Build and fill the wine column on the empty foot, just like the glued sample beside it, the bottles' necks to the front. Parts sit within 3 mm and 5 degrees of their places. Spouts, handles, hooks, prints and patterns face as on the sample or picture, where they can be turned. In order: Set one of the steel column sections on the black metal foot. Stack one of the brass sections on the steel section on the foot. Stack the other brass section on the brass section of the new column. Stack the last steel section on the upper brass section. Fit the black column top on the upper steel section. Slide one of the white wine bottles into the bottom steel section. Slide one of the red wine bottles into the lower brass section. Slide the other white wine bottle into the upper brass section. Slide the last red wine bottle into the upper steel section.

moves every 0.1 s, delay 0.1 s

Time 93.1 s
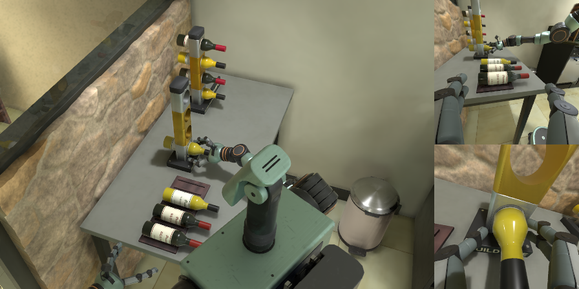C544 R473811560418535545533465588064t500459645i512540647m488540647e556771465 L431795422555519581583499444126t500575645i512426647m488426647e453784316

hold
hold
hold
R501499500
R502500500
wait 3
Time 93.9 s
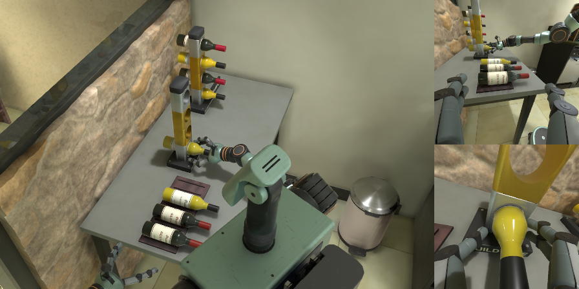C544 R473812560418535545533465588064t500459645i512540647m488540647e556771465 L431795422555519581583499444126t500575645i512426647m488426647e453784316

R509495496
R519492493
R531490488
R536487486
R533485486
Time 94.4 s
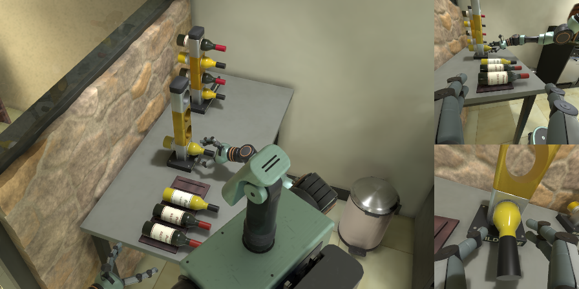C544 R484809557418535545533465588064t500459645i512540647m488540647e570773462 L431795422555519581583499444126t500575645i512426647m488426647e453784316

R526483487499500501500
R523478484498500501500
R523473478497500501500
R519475470497500501500
R512480463496500501500
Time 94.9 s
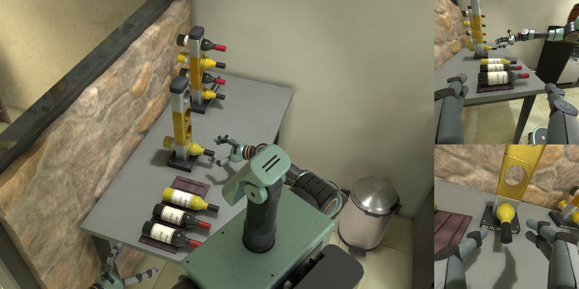C544 R496798547418536544534469589064t500459645i512540647m488540647e593766459 L431795422555519581583499444126t500575645i512426647m488426647e453784316

R502488456496500501500
R494495451496499501500
R487502447495500502500
R483506447495500502500
R481508447496500501500
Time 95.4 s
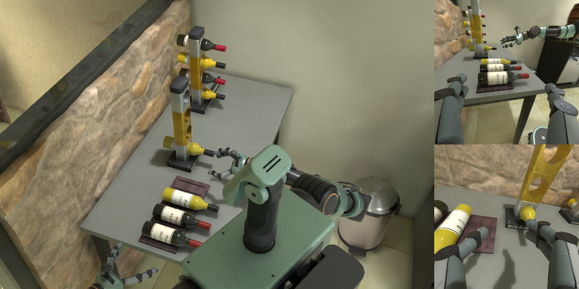C544 R493797522417538541535477591064t500459645i512540647m488540647e604765449 L431795422555519581583499444126t500575645i512426647m488426647e453784316

R481509448496500501500
R481510447496500501500
R481510448496499501500
R481509448496499501500
R481509448496500501500
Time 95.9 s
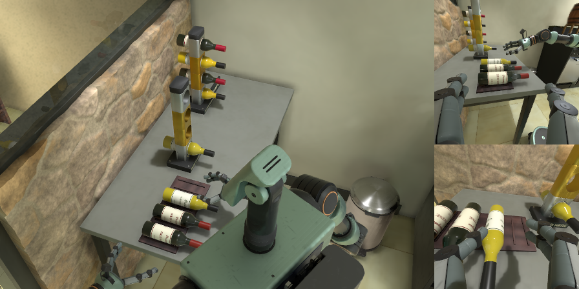C544 R483802496417539539535483592064t500459645i512540647m488540647e596779426 L431795422555519581583499444126t500575645i512426647m488426647e453784316

R481509447495500501500
R482509450496499501500
R487506464497499500500
R493503480
R498501493
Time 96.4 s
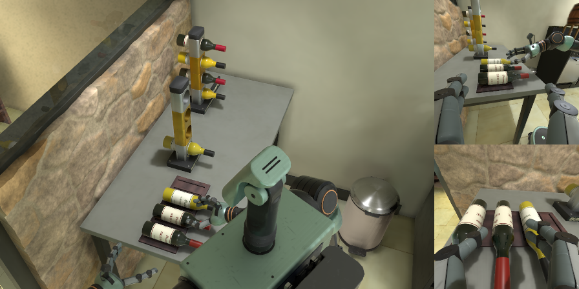C544 R475806475416541537536489593064t500459645i512540647m488540647e581783398 L431795422555519581583499444126t500575645i512426647m488426647e453784316

hold
hold
hold
hold
hold
hold
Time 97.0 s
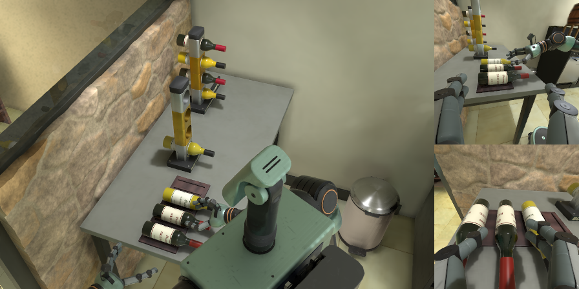C544 R475806475416541537535489593064t500459645i512540647m488540647e581783398 L431795422555519581583499444126t500575645i512426647m488426647e453784316

R497507501500500501500
R492516503499500501500
R487524506
R485527507t500504500i500496500m500496500
R487525506t500505500i500495500m500495500
R491518504i500495500m500495500
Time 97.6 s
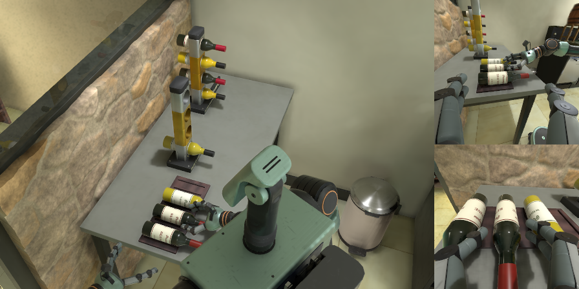C544 R469816477416540536535490593061t500461645i512539647m488538647e573786400 L431795422555519581583499444126t500575645i512426647m488426647e453784316

R496509501t500505500i500495500m500495500
Rt500505500i500495500m500495500
Rt500505500i500495500m500495500
Rt500505500i500500499m500495500
Rt500499500i500501500m500495500
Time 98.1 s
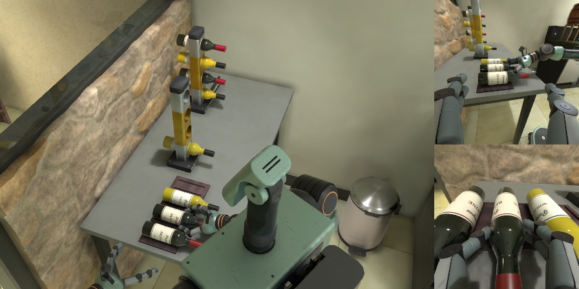C544 R467820478416540536535490593048t500467645i512533647m488531647e572786400 L431795422555519581583499444126t500575645i512426647m488426647e453784316

Rt500499500m500495500
Rt500501500m500499500
Rt500514497i500490498m500490497
Rt500527491i500480495m500481494
R500499500t500534485i500473492m500473490
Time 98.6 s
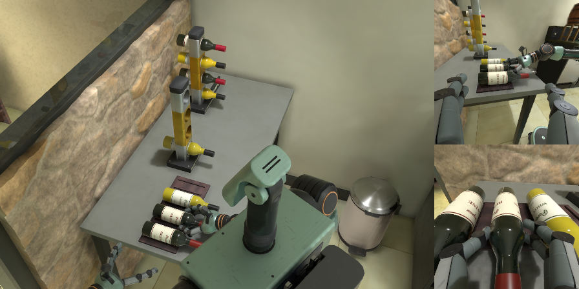C544 R467820478416540536535490593044t500470645i512533646m488528646e572786400 L431795422555519581583499444126t500575645i512426647m488426647e453784316

R500497500t500533486m500474491
R501490500i500472493m500473491
R501479500i500472492
R502464502
R503452505
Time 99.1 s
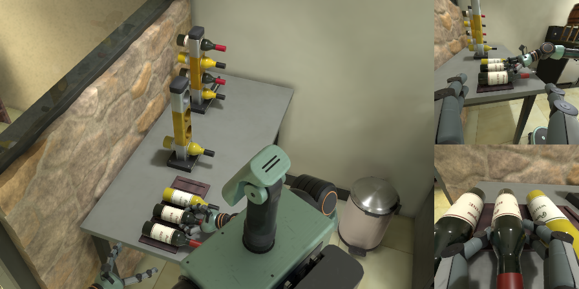C544 R468816478416542536535490593042t500471644i512533646m488527646e572786400 L431795422555519581583499444126t500575645i512426647m488426647e453784316

R508447511501500502500
R513450517
R519456526501500503500
R523463533
R526471537501500503500
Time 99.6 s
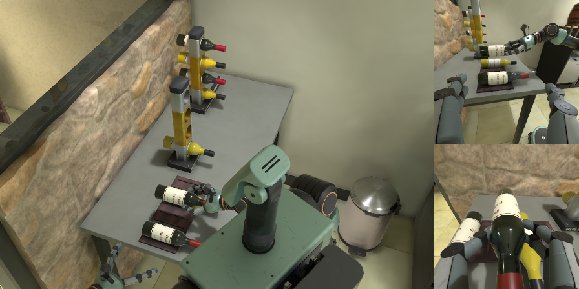C544 R473794487416541536535491593042t500471644i512533646m488527646e586783421 L431795422555519581583499444126t500575645i512426647m488426647e453784316

R527477539
R527486541
R526491544502500502500
R525495546
R524495548
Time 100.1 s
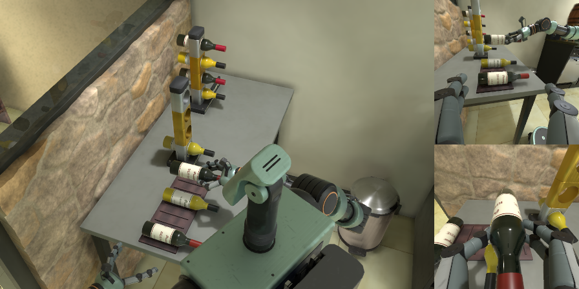C544 R486787509415539535535491593042t500471644i512533646m488527646e607761452 L431795422555519581583499444126t500575645i512426647m488426647e453784316

R522496548501501503500
R520497547
R515496535
R507495516501500502500
R502496503
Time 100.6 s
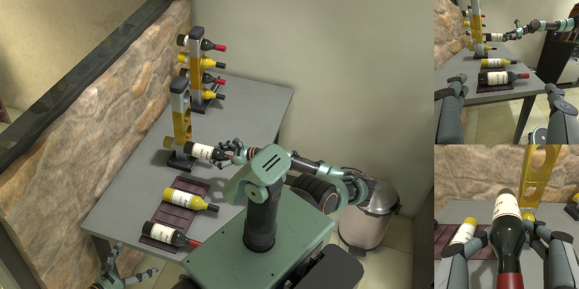C544 R496786531415538536535491593042t500471644i512533646m488527646e607753461 L432795423555519581583499444126t500575645i512426647m488426647e453784316

hold
hold
R500496497501500502500
hold
hold
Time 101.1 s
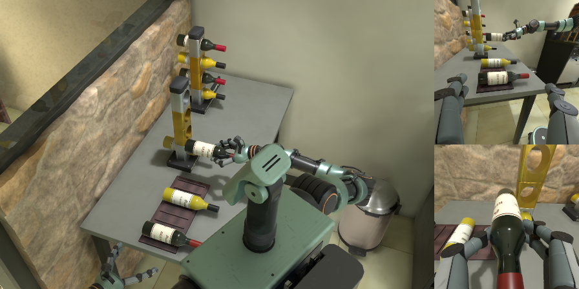C544 R496786532414537536535491593042t500471644i512533646m488527646e607753460 L431795422555519581583499444126t500575645i512426647m488426647e453784316

hold
hold
hold
R499496496
hold
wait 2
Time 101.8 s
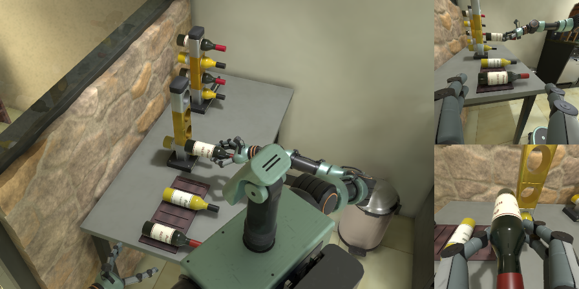C544 R496786531414537536535491593042t500471644i512533646m488527646e607753460 L431795422555519581583499444126t500575645i512426647m488426647e453784316

R502496507502500501500
R505496517503501500500
R508497528505501499500
R510498533505501499500
R508497531505501500500
R503496524504501500500
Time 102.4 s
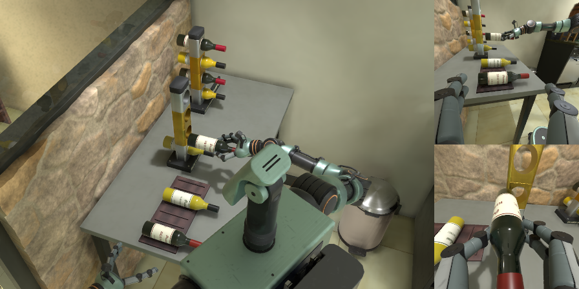C544 R499787544415537539536485592042t500471644i512533646m488527646e602756463 L431795422555519581583499444126t500575645i512426647m488426647e453784316

R494496515
R488496509
R486496504501500501500
R485496504
R479496506
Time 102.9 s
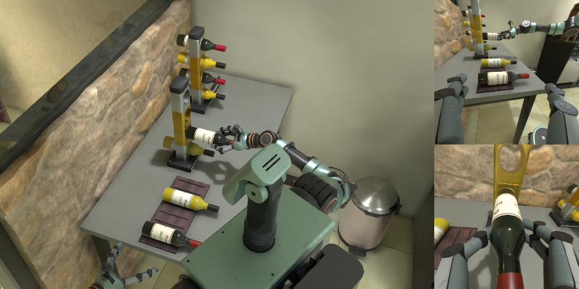C544 R495787552416537540536482592042t500471644i512533646m488527646e592762465 L431795422555519581583499444126t500575645i512426647m488426647e453784316

R471496509
R465496510
R464496511
R466496510500500500500
R472496508500500499500
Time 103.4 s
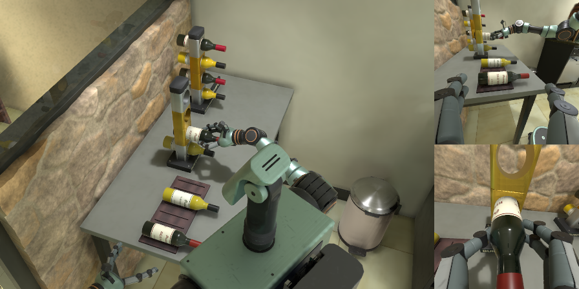C544 R479787558416537540536483592042t500471644i512533646m488527646e570768468 L431795423555519581583499444126t500575645i512426647m488426647e453784316

R483496504500500499500
R493499501500500498500t500525492i500479495m500480494
R499499498500500498500t500509498i500492499m500493499
Rt500499500i500501500m500501500
Rt500498500i500502500m500502500
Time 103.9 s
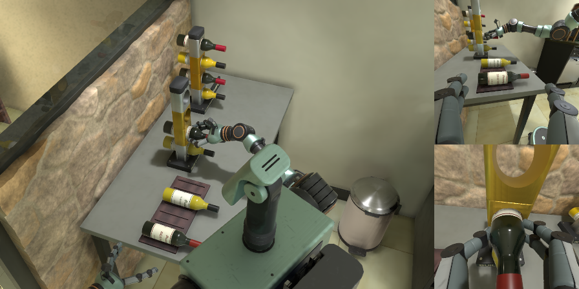C544 R473787560417540540536482592043t500470645i512533647m488528647e564768469 L432795422555519581583499444126t500575645i512426647m488426647e453784316

Rt500497500i500503500m500503500
Rt500497500i500504500m500503500
Rt500491500i500508500m500511500
Ri500506500m500512499
Ri500502500m500509500
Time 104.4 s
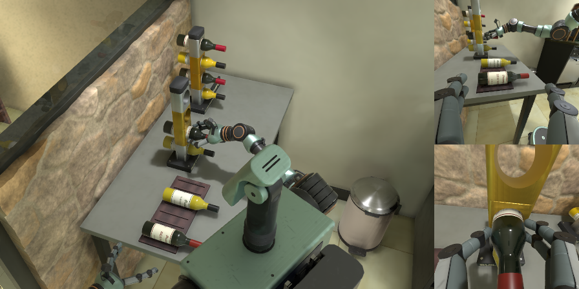C544 R473787560417540540535482592057t500463645i512540647m488535647e564768469 L431795422555519581583499444126t500575645i512426647m488426647e453784316

Ri500499500m500503500
Rm500499500
Rt500499501
R501499499
R505500498
R510501496
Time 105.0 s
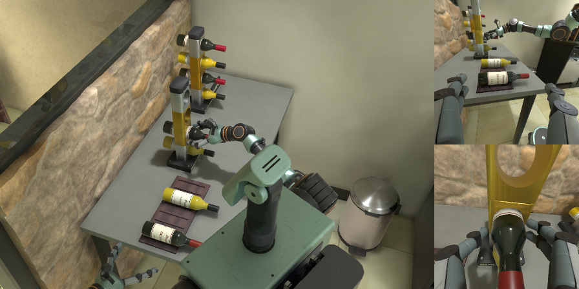C544 R473787560417540540535482592065t500459646i512541647m488540646e564768469 L431795422555519581583499444126t500575645i512426647m488426647e453784316

R510502495500500501500
R507502496501500503500
R501503499
R497502501501500502500
R494500501
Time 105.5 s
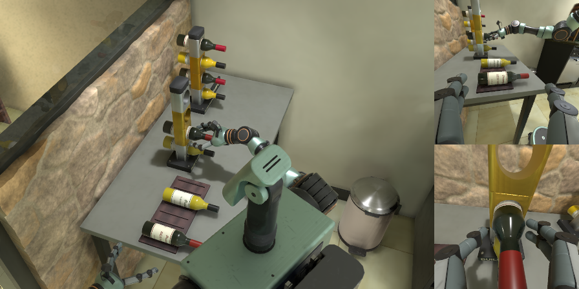C544 R476789559416537540536482592065t500459646i512541647m488540646e567769468 L432795422555519581583499444126t500575645i512426647m488426647e453784316

R494499501
R494498501
R494498501
hold
hold
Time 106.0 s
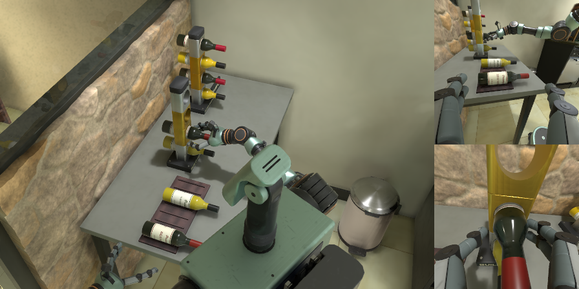C544 R473789560416537540536482592065t500459646i512541647m488540646e564769468 L431795422555519581583499444126t500575645i512426647m488426647e453784316

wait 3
R501499500
hold
R501499500
hold
hold
R510496496
R521493492
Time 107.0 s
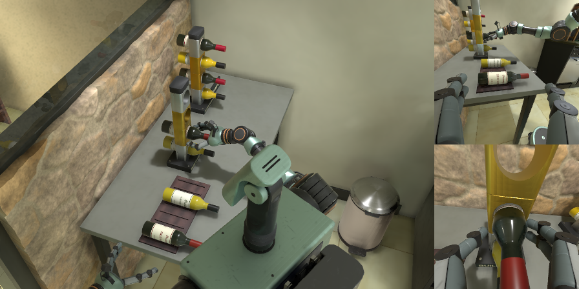C544 R473789560416537540536482592065t500459646i512541647m488540646e565769468 L431795422555519581583499444126t500575645i512426647m488426647e453784316

R534488487
R542485483
R546487479500498500500
R543490476499496500500
R536495471498494500500
